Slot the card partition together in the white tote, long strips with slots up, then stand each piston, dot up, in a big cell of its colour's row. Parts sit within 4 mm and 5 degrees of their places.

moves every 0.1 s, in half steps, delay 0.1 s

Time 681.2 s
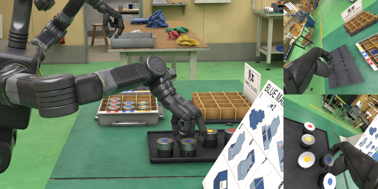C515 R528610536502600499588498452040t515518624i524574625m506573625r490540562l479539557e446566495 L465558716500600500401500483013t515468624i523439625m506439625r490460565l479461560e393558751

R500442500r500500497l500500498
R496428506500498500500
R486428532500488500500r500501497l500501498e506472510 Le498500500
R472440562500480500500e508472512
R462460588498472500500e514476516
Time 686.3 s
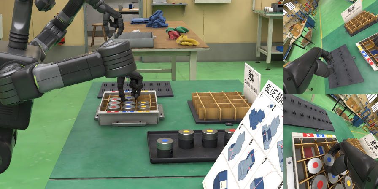C515 R483610650502600502570498571040t516518624i524574625m506573626r490543556l478541551e478555553 L465558716500600500401500483013t515468624i523439625m506439625r490460565l479461560e393558751

hold
hold
Rt500507499i499497499m500496499
R498498498t500500501i500499500m500499500
R500494498t500499500i500501500m500501500
R500490500t500498500i500502500m500502500
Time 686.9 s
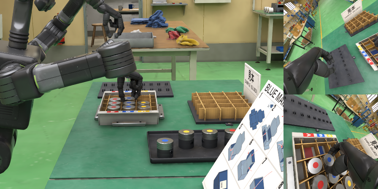C515 R483610651501600502570498571042t516517624i524574625m506574626r490543556l478541551e478555553 L465558716500600500401500483013t515468624i523439625m506439625r490460565l479461560e393558751

R500478500i500502500m500503500
R502466498t500498500i500503500m500503500
R508454486500504500500t500493500i500507500m500508500r500499504l500499502
R514448468500512500500t499494500l500498505
R526452440500522500500r500498507
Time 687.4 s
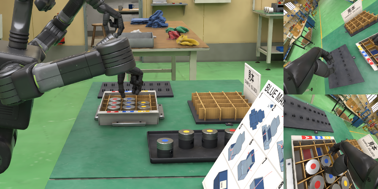C515 R484603649501600502571498570052t516513624i524580625m506580626r490542558l478541552e477551551 L465558716500600500401500483013t515468624i523439625m506439625r490460565l479461560e393558751

R538464414500532500500e480478434
R545480396500536500500r500500503l501500502
R547490392500538500500r500500502
R547496394500538500500r500500502l501500502
R547498394500538500500l500500502
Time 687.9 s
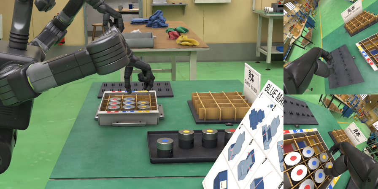C515 R495597627502600502588497547058t515510624i524583625m506583626r490541564l479539557e472550533 L465558716500600500401500483013t515468624i523439625m506439625r490460565l479461560e393558751

R547498394498540500500r500500502
R545498394498540500500l500500502e470504442
R547498394498538500500e468502446
R547498394500538498500r500499500
R547498394500538500500
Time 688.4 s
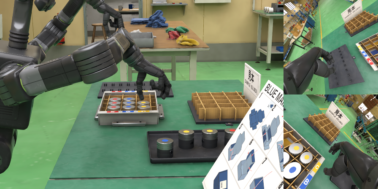C515 R507597601502600501599498516058t515510624i524583625m506583626r490541566l479539560e464552517 L465558716500600500401500483013t515468624i523439625m506439625r490460565l479461560e393558751

R547498394500538500500
R547498394498538500500
R547500392498540498500
R547500394498540500500
R545506396500538500500e480510476
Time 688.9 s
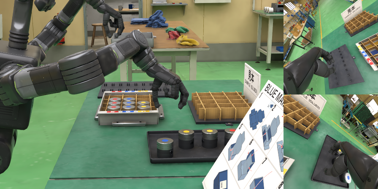C515 R519597577503600500599498486058t515510624i524583625m506583626r490540566l479539560e459555509 L465558716500600500401500483013t515468624i523439625m506439625r490460565l479461560e393558751

R542514410500532500500
R532522426498526498500
R520526452498518498500
R510528474500510500500
R504518490500504500500
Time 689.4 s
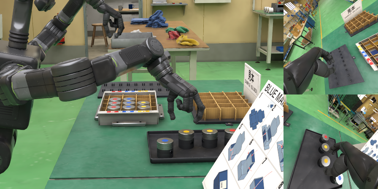C515 R528601557502600499592498461058t515510624i524583625m506583626r490540566l479539560e455558504 L465558716500600500401500483013t515468624i523439625m506439625r490460565l479461560e393558751

R500506496
hold
hold
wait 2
R498498502
hold
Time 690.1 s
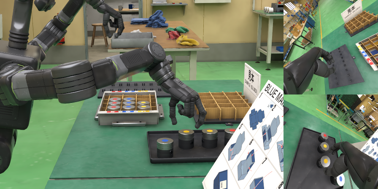C515 R529604556502600499591498459058t515510624i524583625m506583626r490540566l479539560e455559504 L465558716500600500401500483013t515468624i523439625m506439625r490460565l479461560e393558751

hold
hold
R498506498
R498514498
R498524498
R498526500
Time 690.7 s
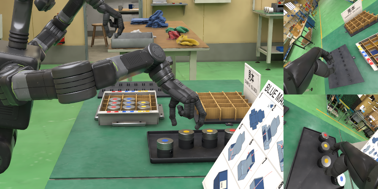C515 R529606556502600499591498459058t515510624i524583625m506583626r490540566l479539560e455560504 L465558716500600500401500483013t515468624i523439625m506439625r490460565l479461560e393558751

R498524500
R498516500
R498508498
hold
hold
